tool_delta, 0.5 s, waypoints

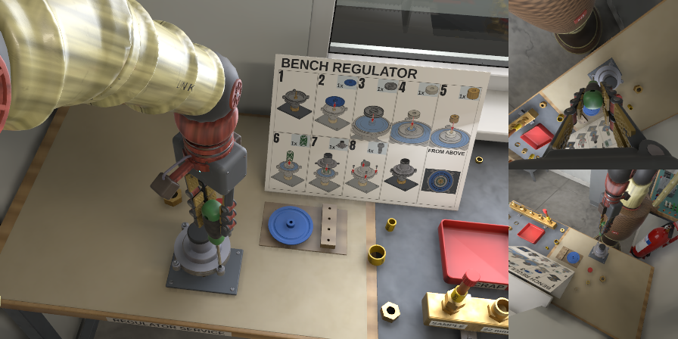R -56 691 443, 0 100 0, -78 0 63, 30. Camera 950, 0 79 61, 100 -1 0

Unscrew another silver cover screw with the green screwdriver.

R500499501501500359491
